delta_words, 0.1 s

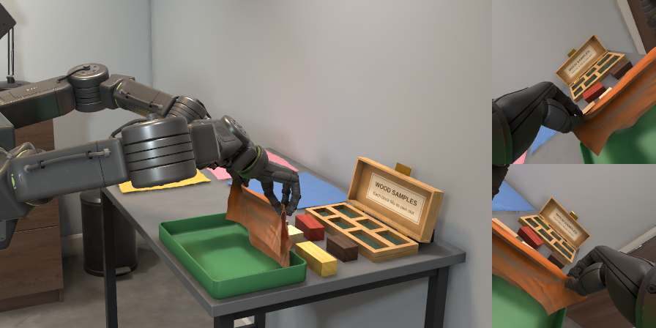R 81 477 1294, 19 98 8, 88 -20 42, 0, tips 12 31 105, 18 42 105, 3 40 106, -11 39 103, -23 40 92. L 2 480 1459, 18 98 9, -88 20 -42, 0, tips 13 -31 105, 18 -41 105, 3 -39 106, -11 -38 102, -23 -40 92. Base. Camera 1412, 0 29 96, 100 -2 0

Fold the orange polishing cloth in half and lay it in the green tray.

R right 2 down 5 near 4 tipaway 0 open 1t506537478i498480489m501489494r500500500l500500500 L right 3 down 6 near 3 tipaway 0 open 1t505464479i497522488m501511493r500500500l500499500 B500500500
